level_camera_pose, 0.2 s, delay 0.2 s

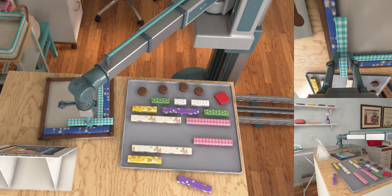R -209 1158 625, 1 100 0, -4 0 100, 27. Camera 1220, 2 84 54, 100 -3 0
R448789406501600500496500600027

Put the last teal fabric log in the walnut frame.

R429790407500600500494500600017
